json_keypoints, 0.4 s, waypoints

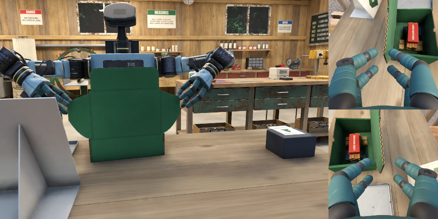R 576 -194 193, 14 75 -64, 99 -8 13, 41, tips 19 -28 131, 19 29 131, -19 29 131, -19 -29 131. L 551 193 194, 26 -72 -64, -96 -23 -13, 18, tips 18 17 131, 19 -17 131, -19 -17 131, -19 16 131. Base. Camera 1383 -17 334, -97 17 -20, 17 99 -1
{"right": {"points": [558.8, -284.5, 270.0, 546.3, -191.7, 189.1, 606.1, -196.6, 196.9], "thumb": [18.5, -28.0, 131.0], "index": [18.6, 28.8, 131.2], "middle": [-18.6, 28.8, 131.1], "ring": [-18.6, -28.8, 131.1]}, "left": {"points": [520.0, 279.7, 271.1, 532.6, 188.7, 191.6, 569.4, 197.3, 196.7], "thumb": [18.3, 17.1, 130.6], "index": [18.6, -17.3, 130.6], "middle": [-18.6, -17.1, 130.8], "ring": [-18.6, 16.0, 131.0]}, "base": [0.0, 0.0, 0.000]}

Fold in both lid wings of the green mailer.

{"right": {"points": [556.3, -256.4, 245.1, 551.1, -164.1, 165.2, 596.6, -167.8, 171.2], "thumb": [18.5, -20.1, 131.0], "index": [18.6, 21.1, 131.2], "middle": [-18.6, 21.1, 131.1], "ring": [-18.6, -21.1, 131.1]}, "left": {"points": [521.3, 251.2, 245.8, 539.6, 161.5, 167.2, 565.3, 167.5, 170.8], "thumb": [18.3, 10.9, 130.6], "index": [18.6, -11.1, 130.6], "middle": [-18.6, -10.9, 130.8], "ring": [-18.6, 8.2, 131.0]}}
